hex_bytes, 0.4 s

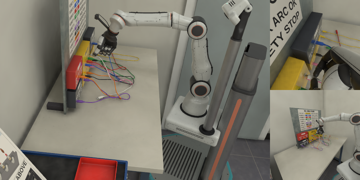R -161 773 1506, -47 82 -34, 5 41 91, 0, tips 25 52 155, 26 79 157, 9 64 88, -14 62 79, -31 60 72. Base. Camera 918, 6 55 84, 99 -11 0

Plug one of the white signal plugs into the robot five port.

82C802816800800800FFF8018337E48047CD7F2800800800800800800800800800800800800
